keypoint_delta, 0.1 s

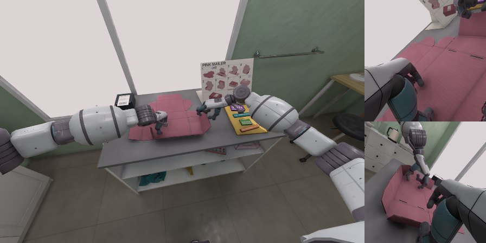R 143 570 543, -31 95 3, -94 -31 13, 23, tips 25 29 130, 25 91 135, 8 54 93. L -126 622 495, 0 100 0, -23 0 -97, 38, tips 22 -18 144, 22 -99 145, 8 -54 93. Base. Head -8 49. Camera 636, 0 75 66, 100 0 0

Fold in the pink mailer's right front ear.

R506512510502499487511505494t501502501i500500500m500500499 L499522498499499494500500503t506502501i500502501m500500500
